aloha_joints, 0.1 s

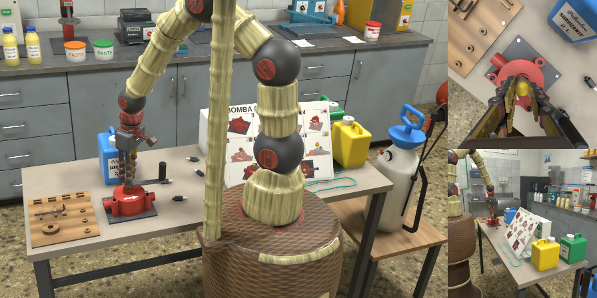R joints -39 8 41 99 1 26 -8, 422 322 125, 7 7 -100, 72 -70 0, 22. Torso joints 295. Base. Camera -930 528 1012, 81 -32 -50, -33 -94 6
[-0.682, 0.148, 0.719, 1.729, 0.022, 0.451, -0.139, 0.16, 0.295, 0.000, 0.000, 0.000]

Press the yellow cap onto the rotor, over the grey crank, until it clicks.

[-0.684, 0.146, 0.720, 1.732, 0.017, 0.449, -0.137, 0.10, 0.294, 0.000, 0.000, 0.000]
